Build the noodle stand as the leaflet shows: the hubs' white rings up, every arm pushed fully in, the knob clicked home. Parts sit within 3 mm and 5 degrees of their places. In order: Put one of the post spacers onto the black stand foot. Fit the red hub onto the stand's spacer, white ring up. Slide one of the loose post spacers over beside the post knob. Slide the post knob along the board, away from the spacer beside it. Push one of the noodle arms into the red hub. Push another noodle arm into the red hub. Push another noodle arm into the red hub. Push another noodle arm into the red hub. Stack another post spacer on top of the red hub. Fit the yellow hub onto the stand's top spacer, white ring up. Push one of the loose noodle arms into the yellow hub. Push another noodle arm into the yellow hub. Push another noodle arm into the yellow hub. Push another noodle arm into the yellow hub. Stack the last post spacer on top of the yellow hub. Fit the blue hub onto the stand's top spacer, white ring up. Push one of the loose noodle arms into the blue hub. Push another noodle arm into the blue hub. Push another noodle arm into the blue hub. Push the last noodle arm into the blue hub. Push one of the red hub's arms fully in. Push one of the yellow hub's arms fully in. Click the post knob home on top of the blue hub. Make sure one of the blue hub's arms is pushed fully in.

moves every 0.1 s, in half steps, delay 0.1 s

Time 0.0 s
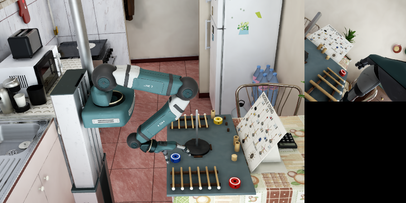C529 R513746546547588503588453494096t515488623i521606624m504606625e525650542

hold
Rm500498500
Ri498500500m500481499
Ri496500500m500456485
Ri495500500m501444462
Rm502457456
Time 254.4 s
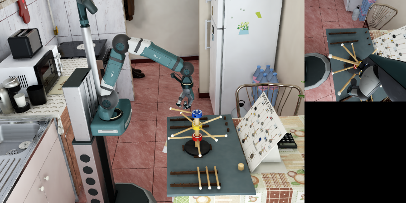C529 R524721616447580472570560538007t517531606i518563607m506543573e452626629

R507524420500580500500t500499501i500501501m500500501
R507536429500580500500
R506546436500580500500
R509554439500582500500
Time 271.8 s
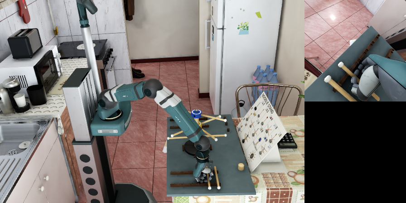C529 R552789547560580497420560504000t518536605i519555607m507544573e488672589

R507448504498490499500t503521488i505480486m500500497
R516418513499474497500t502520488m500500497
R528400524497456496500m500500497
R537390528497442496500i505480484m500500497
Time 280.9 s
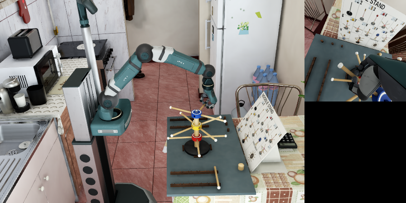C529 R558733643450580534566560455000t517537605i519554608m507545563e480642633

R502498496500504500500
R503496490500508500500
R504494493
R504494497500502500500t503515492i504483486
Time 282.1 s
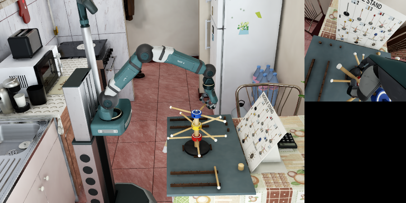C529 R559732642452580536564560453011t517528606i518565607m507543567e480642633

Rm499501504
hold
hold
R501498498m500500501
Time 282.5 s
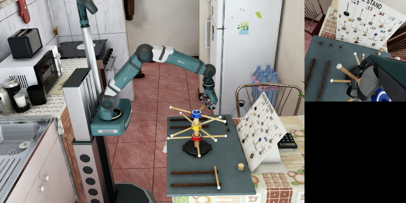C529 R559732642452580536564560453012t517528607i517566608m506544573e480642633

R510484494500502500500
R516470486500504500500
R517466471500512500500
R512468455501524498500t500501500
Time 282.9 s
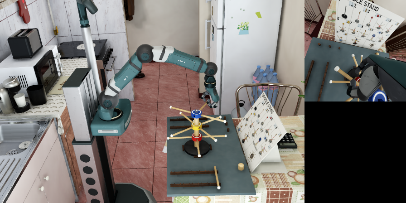C529 R561728640453580537563560451011t517528607i517566608m506543574e481642632

R506470427499542497500t501503499i501497499
R502470400500560496500t500502500i500498500
R498476382500572496500t501504498i501496498m500500499
R495486378502576496500t500499500i500500501m500500501
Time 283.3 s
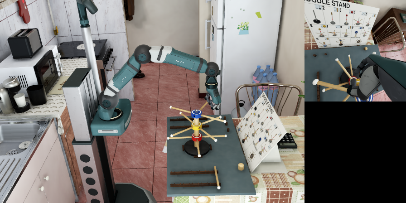C529 R564722623470581551544559432008t517530606i518564607m506543574e479641626

R496504377503578499500t500503499i500497499m500500499
R495526378502578501500t500498501i500501501m500500501
R494548385503576504500t500499501
R494564393503574504500i500501501
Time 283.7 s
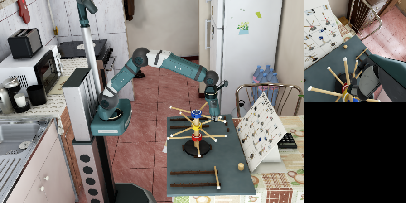C529 R564723601499580559506559420006t518532606i518563607m506543573e477641617

R491576403503576504500
R490584410501576503500
R488590418500578500500
R489594425500578500500
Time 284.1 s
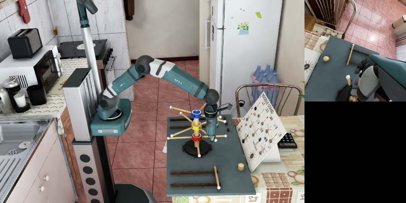C529 R564741577532580551456560433008t518530607i518564608m506543574e481648607

R489594429500578500500
R489596429500578500500
R489598429498578499500
R492598433498576499500
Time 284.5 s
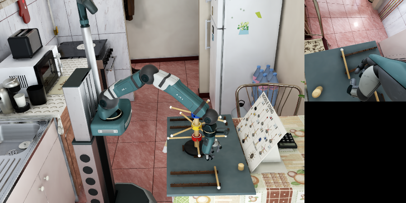C529 R563761561554580525427560467008t518530607i518564608m506543574e485657599

R494588443498566499500
R494576454500552500500
R497562471500532500500
R498548486498516499500
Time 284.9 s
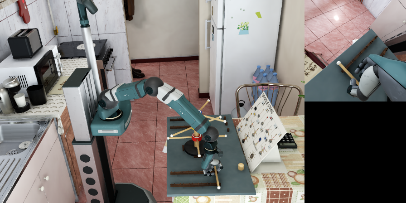C529 R562779548560580500420560501008t518530607i518564608m506543574e490670591

R499526497
R500508500
R500500500500500500500
hold
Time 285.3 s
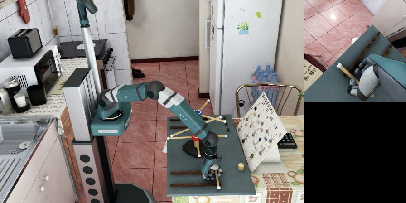C529 R562784547560580497420560504008t518530607i518564608m506543574e491675590

hold
R504510500
R506520501
R509526500500498500500
R509524500t500505500i500495500
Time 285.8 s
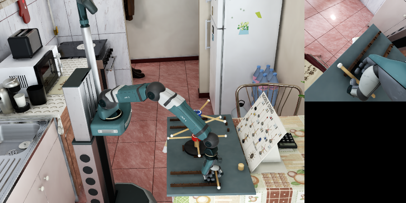C529 R562786547560580497420560504008t518530607i518564608m506543574e492677590

R504514500
R502510501i500495500
Ri501495500
hold
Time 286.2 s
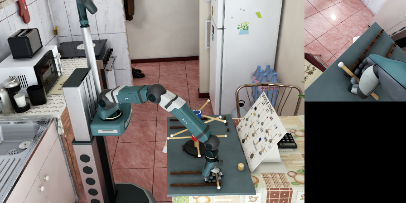C529 R563789547560580497420560504002t518534607i518559607m506543574e493680589

Rt500496500i501496501
Rt500502498i500497499
Rt501512493i502490493m500500497
R504500500t503520488i504483487
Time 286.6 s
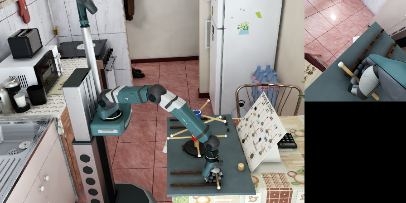C529 R563789547560580497420560504001t518533606i519555608m506543574e493680589

R502478501498494499500t503520487i504482486m500500497
R497458501500484500500t503520488i504480486m500500497
R490454506500462500500m500500497
R486462511500442500500m500500497
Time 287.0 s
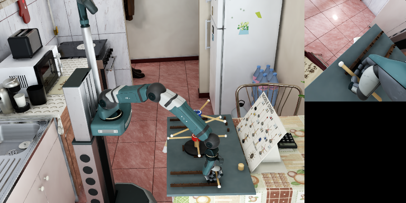C529 R563786547560580499420560501000t518537604i519555607m506543571e492677590

R483470511500428500500t502520487i505480485m500500497
R483474511500424500500
R483476511500422500500i505480484m500500497
R485476512500422500500
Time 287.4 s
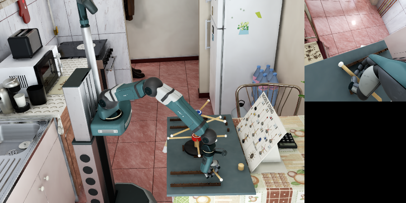C529 R560778551553580528429560462000t518537605i519554608m506543567e488670590

R486476515500422500500m500500497
R487474516500422500500
R487476516500422500500
R489476517500422500500m500501499
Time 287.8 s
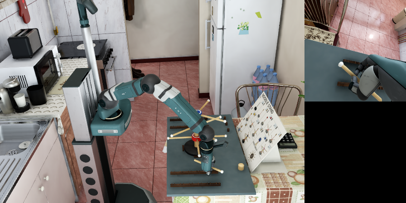C529 R556773555530580552461560430000t518537605i519555608m506544564e486665590

R488478519500422500500
R488476519500420500500
R490476520500422500500
R490476520500422500500
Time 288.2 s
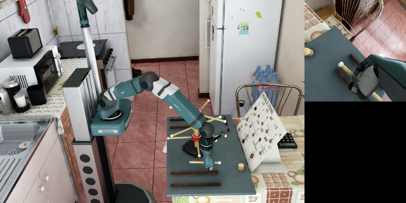C529 R552768559496580560506560420000t518537605i519555608m506544563e485662592

R489478521502422501500
R489478521502422501500
R489478521500422500500
R486478522500422500500
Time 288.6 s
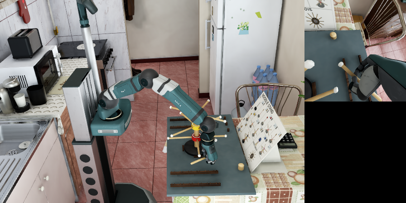C529 R549764562468580551543560433000t518537605i519555608m506544563e485660594

R485476524500422500500
R485478524500422500500
R485478524500422500500
R484478526502422501500
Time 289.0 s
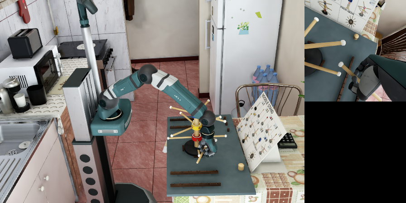C529 R544758566444580521575560472000t518537605i519555608m506544563e483655598

R483478525502422501500
R483478525502422501500
R481478524500422500500
R481478524500422500500
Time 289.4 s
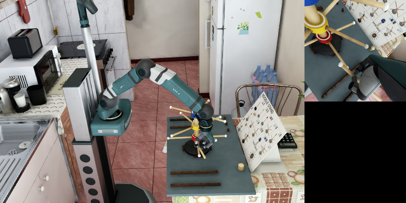C529 R541754570441580487578560517000t518537605i519555608m506544563e481650603

R479478523500422500500
R479478523502422501500
R476476524502422501500
R477476522502422501500
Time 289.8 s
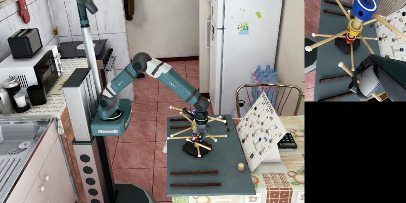C529 R537750574455580460560560552000t518537605i519555608m506544563e476643608

R476478521500422500500
R474478520500422500500
R474476520502422501500t501519488i505479483m500501500
R475476518502424501500
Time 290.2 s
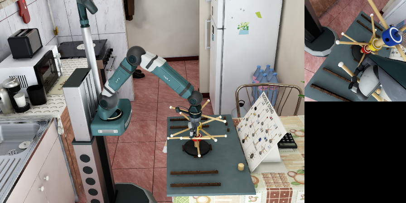C529 R533744578488580441516560578000t518537605i519555608m506544563e469636613

R476478517502422501500
R476478517500422500500
R476476517500422500500
R477478518502426501500
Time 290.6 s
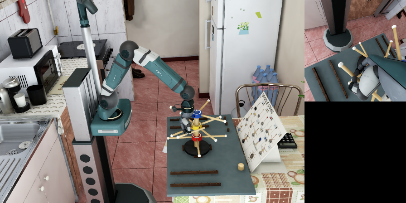C529 R529739582522580444472560574000t518537605i519555608m506545563e461630618

R483482516502436501500
R491488518500448500500
R501496521500464500500
R509500522500476500500
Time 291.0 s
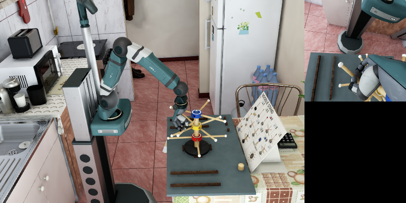C529 R526736586545580460441560553000t518537605i519555608m506545563e453627621

R508502515
R504502506502496501500
hold
R500500500500500500500
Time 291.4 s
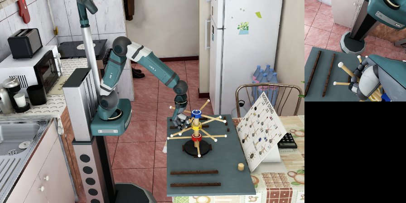C529 R527736590549580465435560546000t518537605i519555608m506545563e453627622

hold
hold
R505500503500498500500
R510498507500496500500
R510498512
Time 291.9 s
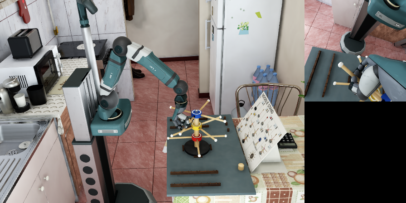C529 R527736590549580465435560546000t518537605i519555608m506545563e454627622

R509498514
R506498510
R503494504
R503492504
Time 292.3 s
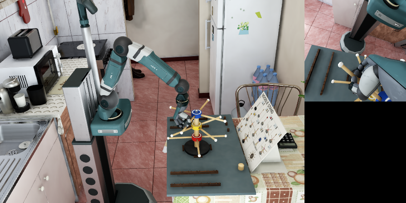C529 R529736592550580466434560545000t518537605i519554608m506545563e454627622

R504490505500498500500
R515492497500486500500
R524496492500478500500t502519489i505479482
R510500503500494500500
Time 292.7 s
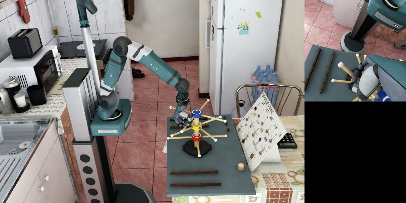C529 R530734592551580468432560543000t518537605i519555608m506545563e454627622

R487500516500520500500
R475498527500538500500
R479498527500538500500
R499500511500510500500
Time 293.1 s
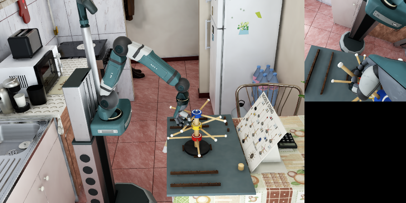C529 R529734593548580464436560548000t518537605i519554608m506545563e453626623

R520500492500476500500
R531500484500460500500
R531500487500464500500
R510498503500492500500
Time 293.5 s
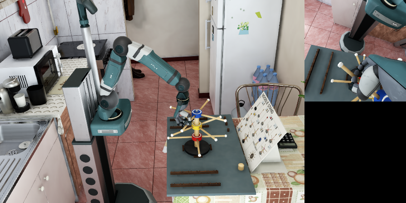C529 R531734593550580468433560543000t518537605i519554608m506545563e455627622

R486498518500520500500
R476498526500538500500
R480500526500540500500
R499500511500510500500
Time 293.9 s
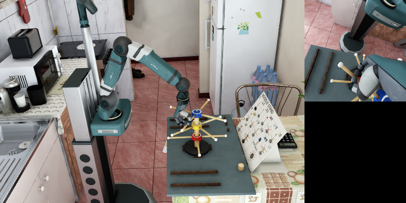C529 R529734594548580464436560548000t518537605i519554608m506545563e454626623

R519500494500476500500
R530500486500458500500
R529500488500462500500
R511498501500490500500
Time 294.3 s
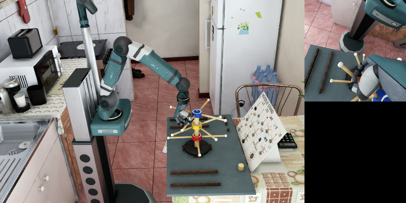C529 R531734594550580468432560543000t518537605i519554608m506545563e455627623

R487500516500522500500
R476500524500540500500
R481498524500540500500
R499498511500510500500
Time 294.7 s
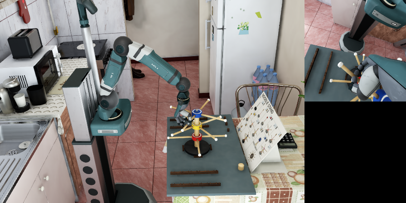C529 R530734595548580464436560548000t518537605i519554608m506545563e454627623

R517500493500476500500
R528500485500458500500
R527500487500462500500
R509498500500490500500
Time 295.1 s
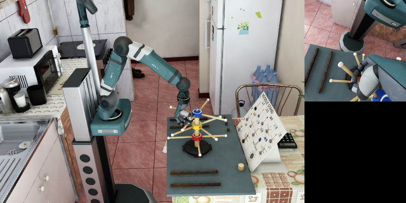C529 R532734595550580468432560543000t518537605i519554608m506545563e455627623

R488500514500522500500t501519490i505479481
R478500525498542499500
R481500524498542499500
R499498511500510500500
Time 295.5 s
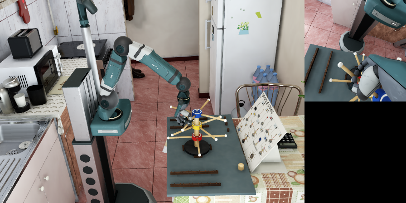C529 R530734596548580464436560548000t518537605i519554608m506545563e454627623

R517500493500474500500
R528500485500458500500
R526500489500460500500
R510498503500490500500
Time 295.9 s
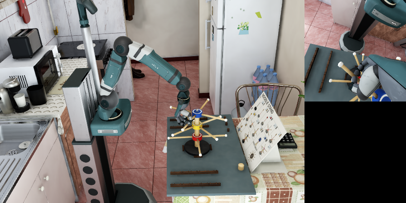C529 R532734595551580468433560543000t518537605i519554608m506545563e455627623

R490500515500522500500
R481500519500536500500
R486498518500530500500
R501498507500506500500
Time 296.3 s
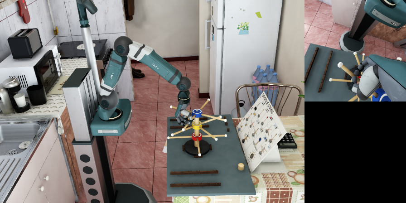C529 R531734596548580464436560547000t518537605i519554608m506545563e455627624

R510498498500486500500
R511498497500484500500
R507498499
R501498498
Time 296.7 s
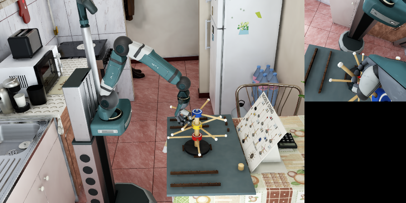C529 R531734596549580466435560546000t518537605i519554608m506545563e455627624

R497498496
R499500497
R500500500
hold
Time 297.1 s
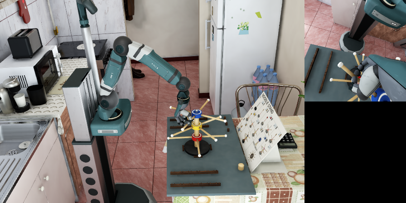C529 R531733595549580466434560546000t518537605i519554608m506545563e454627623

hold
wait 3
R500496500t501515493i504481483m500500499
R500492500t500510496i503486489
Rt500503499i501495497m500499500
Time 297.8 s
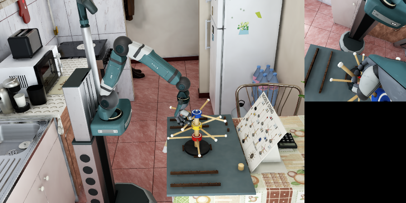C529 R531734595549580466434560546000t517537605i519554608m506545563e454627623

Rt500499500i500501500m500500501
Rt500497501i499503500
Rt500495501i499505500
Rt500491501i499511499m500499505
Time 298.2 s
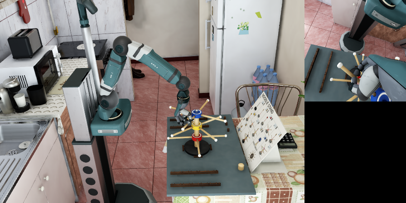C529 R531733595549580466434560545000t517535606i519555608m506545563e454626623

Rt500495500i499509500m500498507
Rm500498508
Rm500500506
Rm500500504
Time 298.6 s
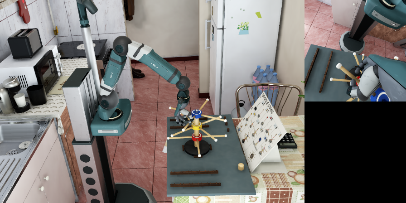C529 R531733595549580466434560545011t517528607i518566608m506543570e454626623

hold
hold
R497496501i500499500m500500501
R490482506500498500500
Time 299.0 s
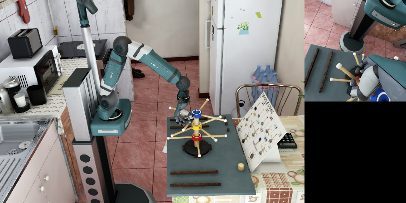C529 R531733595549580466434560545011t517529606i518566608m506543574e454626623

R479472514
R467484526498508495500
R460510534497518487500
R453542543498532486500
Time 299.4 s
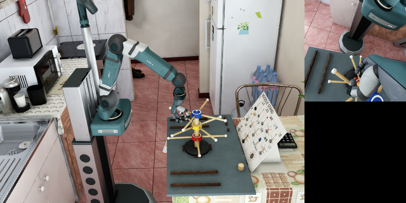C529 R526729599551578464438562547011t517528606i518565608m506543574e448624625

R450564549500544487500
R456578551503550490500
R460584551505552494500
R465586551506552496500
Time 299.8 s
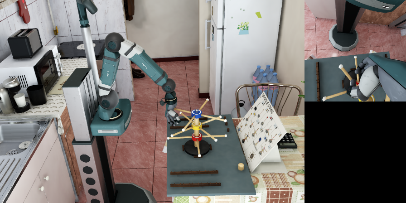C529 R516743608543574449462566564011t517529606i518565608m506543574e444623628

R465584550507550495500
R463582551507546490500
R464576549507540486500
R480562535505526489500
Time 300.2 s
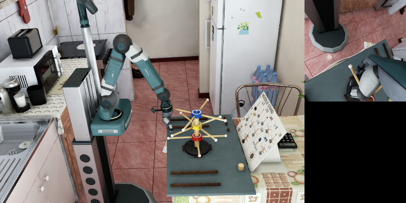C529 R507761617528576441490564577011t517529606i518565608m506543574e453626630

R501548521504512493500
R508528511
R504510506
hold
